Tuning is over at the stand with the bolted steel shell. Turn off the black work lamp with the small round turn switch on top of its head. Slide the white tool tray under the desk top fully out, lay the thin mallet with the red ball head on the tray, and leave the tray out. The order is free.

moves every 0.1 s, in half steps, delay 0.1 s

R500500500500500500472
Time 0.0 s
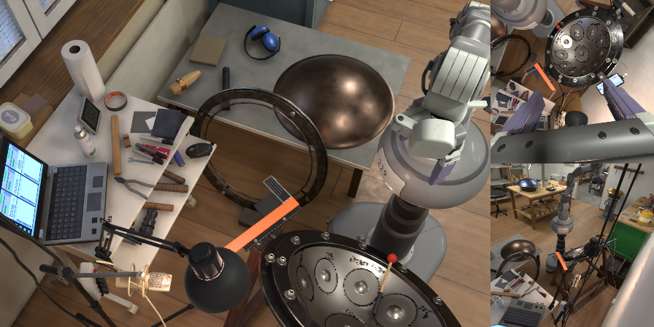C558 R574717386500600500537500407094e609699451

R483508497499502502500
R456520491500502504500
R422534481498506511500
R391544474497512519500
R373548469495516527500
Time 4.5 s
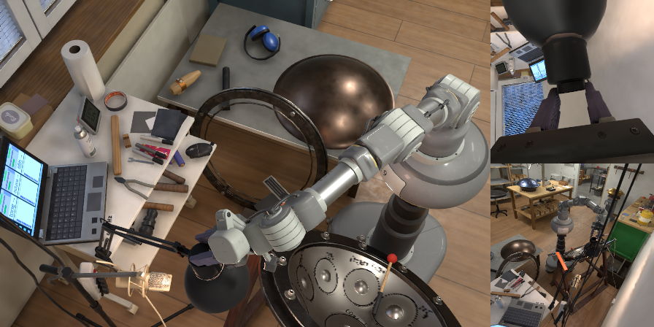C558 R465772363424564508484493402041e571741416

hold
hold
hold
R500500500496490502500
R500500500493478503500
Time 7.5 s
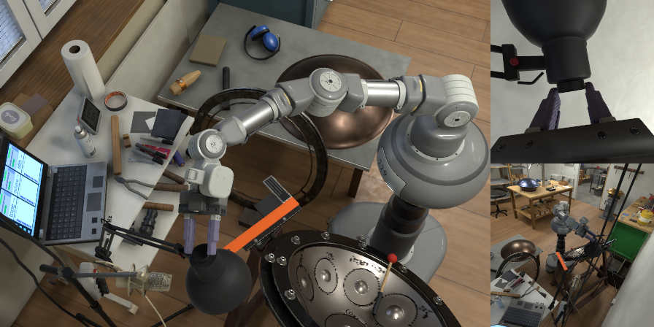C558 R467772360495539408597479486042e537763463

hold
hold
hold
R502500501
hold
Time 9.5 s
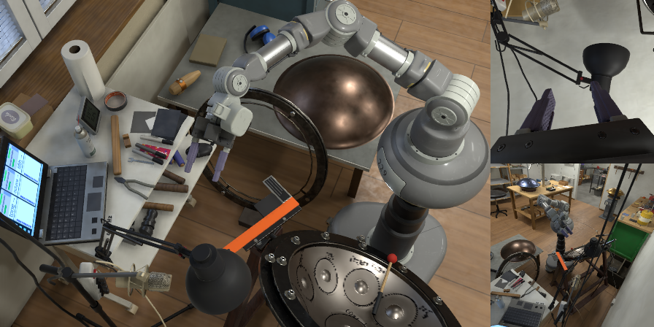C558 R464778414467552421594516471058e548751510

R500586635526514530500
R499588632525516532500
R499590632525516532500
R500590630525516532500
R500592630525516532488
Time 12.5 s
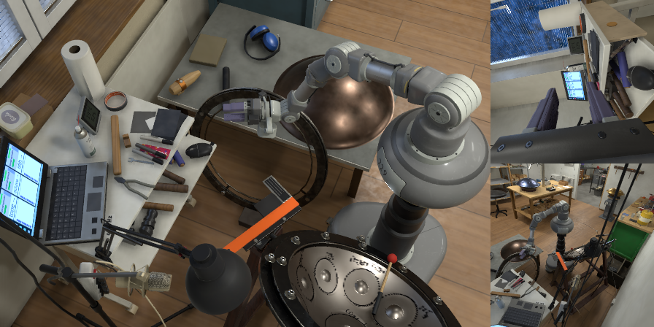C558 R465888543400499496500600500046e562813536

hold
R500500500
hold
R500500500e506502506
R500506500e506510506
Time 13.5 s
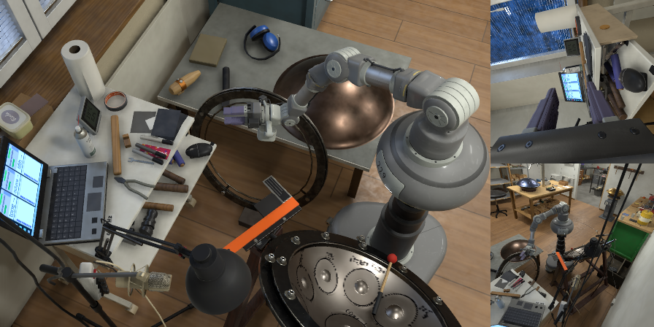C558 R465894543400500497500600500046e563818536

R500570500e500572496
R500566500e501568498
R500564500e501566498
R501560498e500560500
R500560500e500560500
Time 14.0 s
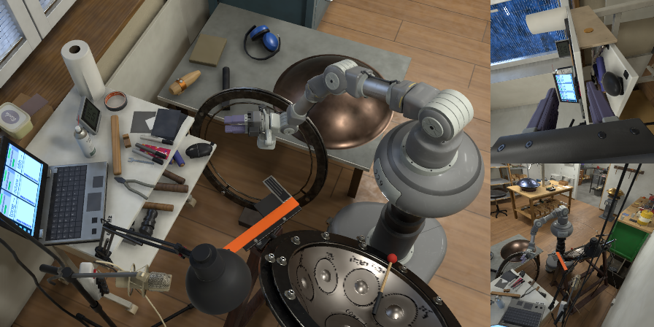C558 R465907543400500497500600500046e563832535

R500560500e500562500
R500558500e500558500
R500558500e500558500
R502556501e499556502
R501562498e500562500
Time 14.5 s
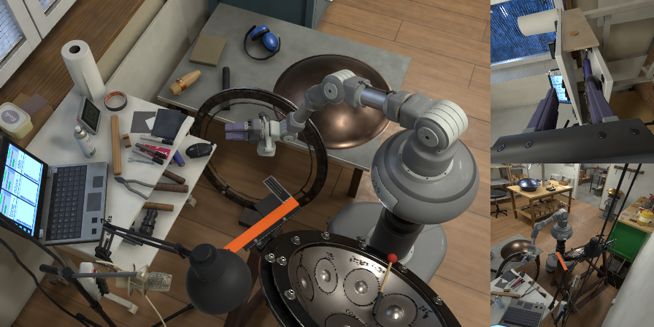C558 R465919543400500497500600500046e563844535

R501560498e500560500
R501558498e500558500
R500556500e500556500
R500554500e499554502
R500548500e500548504
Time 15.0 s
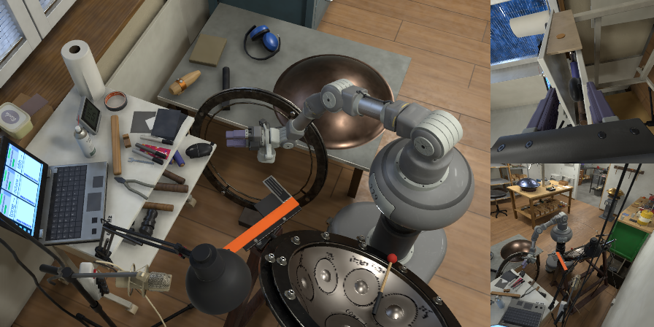C558 R465930543400500497500600500046e563855535

R500536500e500536507
R502522501
hold
R500504500
hold
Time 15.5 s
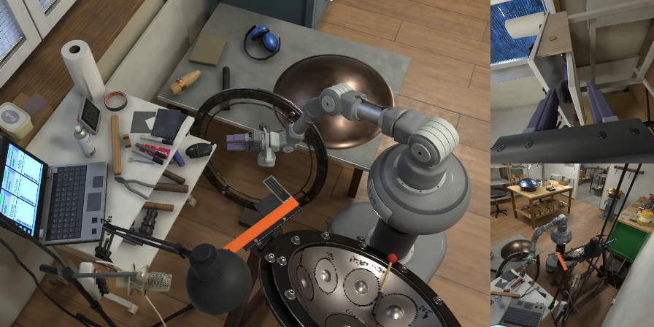C558 R465936543400500497500600500046e563862536

hold
hold
R474494496
R449490494
R429488493
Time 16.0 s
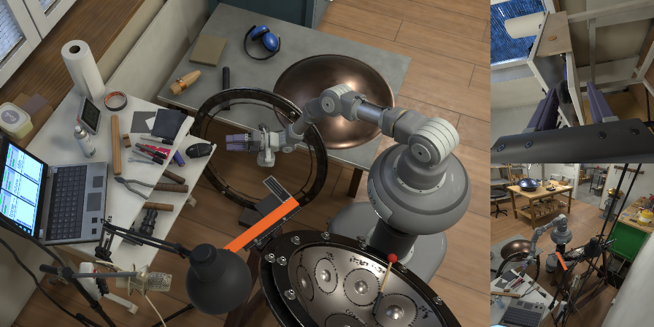C558 R463936543400500497500600500046e563862536

R425492495
R429494496
R438496496
R459498498
R477500499
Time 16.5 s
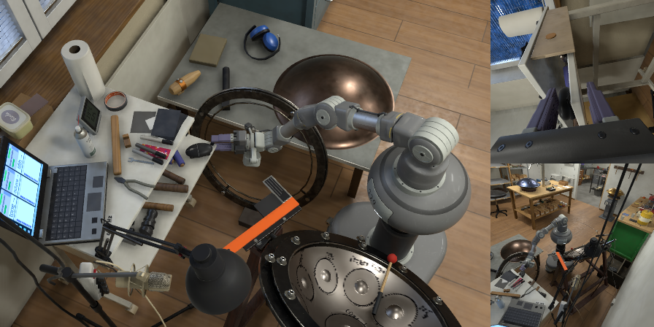C558 R450935542400500497500600500046e558868527

hold
R497500501500500500460
R500498500500500500460
R500500500500500500460
R500500500500500500460
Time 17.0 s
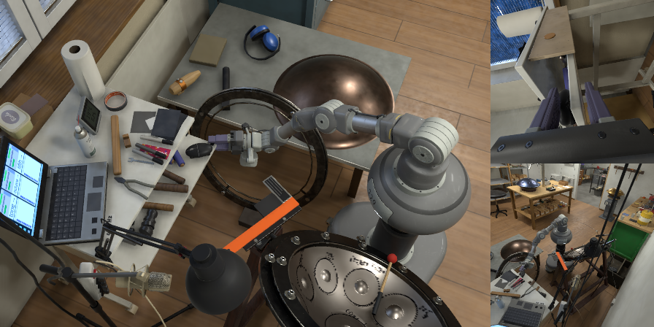C558 R448935541400500497500600500030e557870525

hold
hold
hold
hold
hold
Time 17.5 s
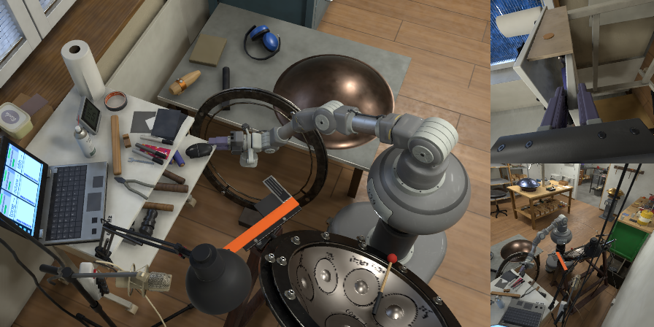C558 R448936541400500497500600500021e557871524

hold
R523494491
R548494481
R574494469
R590494462e520440558
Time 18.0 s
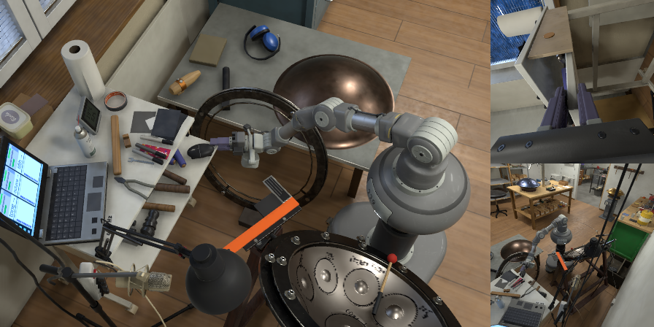C558 R451936540400500498500600500021e557868526

R591494461e523446553
R588494461e525454547
R586494462e524466541
R580494463e520470532
R567494469e517476525
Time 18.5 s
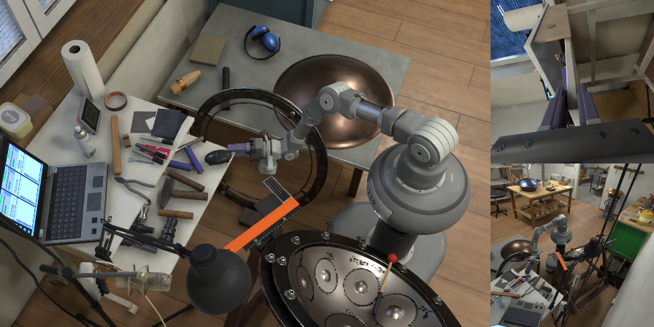C558 R468936533400500497500600500021e562859536

R554494475
R543494480
R537492483
R527492487
hold
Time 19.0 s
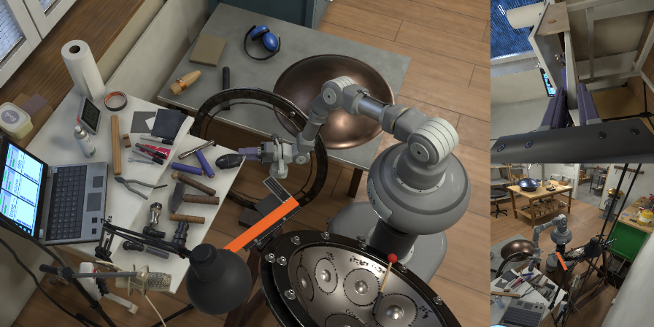C558 R477936529400500497500600500021e564856539

hold
hold
hold
R508494495498500499525
hold
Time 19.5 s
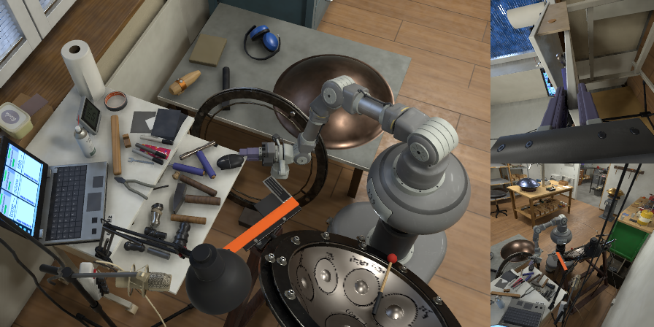C558 R478936529400500498500600500021e564856540

hold
R508494495
hold
R500502500
R517500499
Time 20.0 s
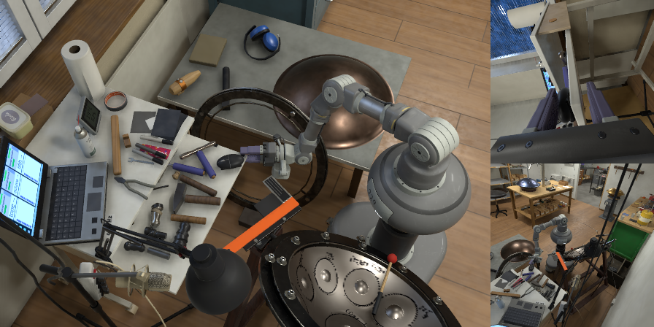C558 R479935528400500498500600500046e565855540

R548498499501500498500
R586494495500502493500
R616486488499504483500e534448543
R623476478498508473500e533418545
R615466468496512462500e524402534
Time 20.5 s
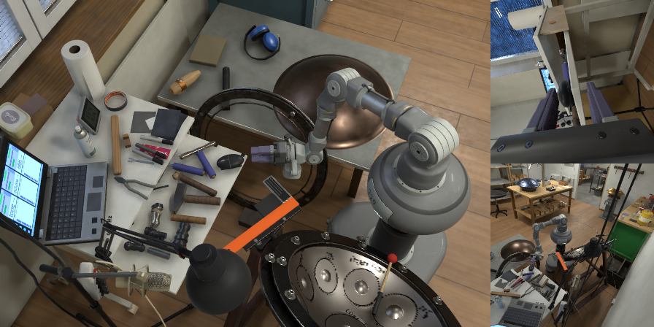C558 R492934527400505499505600499046e568851544

R594460460495514456500e510386521
R574456454495514452500
R562456451496514450500
R552454448496514450500
R549456446495516447500e479376463
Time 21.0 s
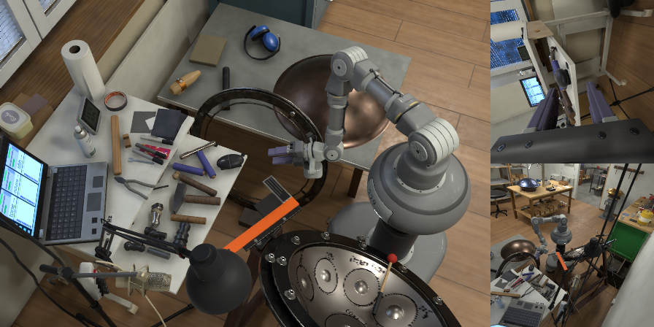C558 R508926520406534508534594495046e570830548

R545456443495516447500
R545456443495516447500
R546454439495516447500
R545454436497516448500
R547454433497518448500e477374393
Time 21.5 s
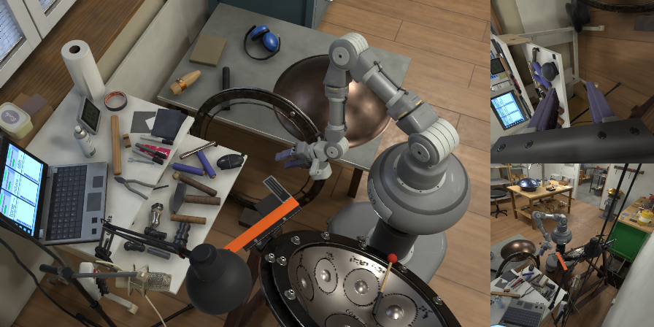C558 R517918509425564515563577487046e565806538

R549456427497518448500e482378382
R552456422497520448500e489382372
R557456413497520448500e493388358
R565458404497520448500e498396350
R575460393497520448500e505410347
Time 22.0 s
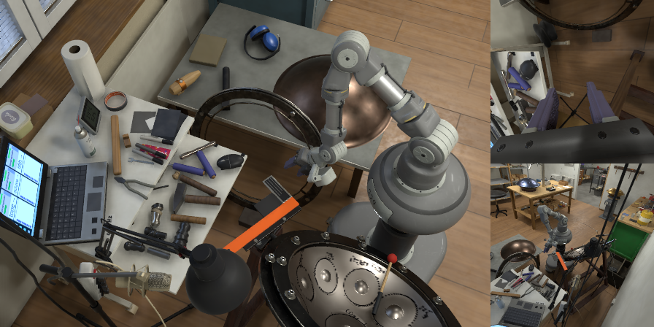C558 R527909496453585522583552477046e561783516

R584466383498518451500e509426352
R590472372497518456500e508448368
R595480368497516460500e504468389
R598488368498514466500e494488409
R600494369499510468500e484504421
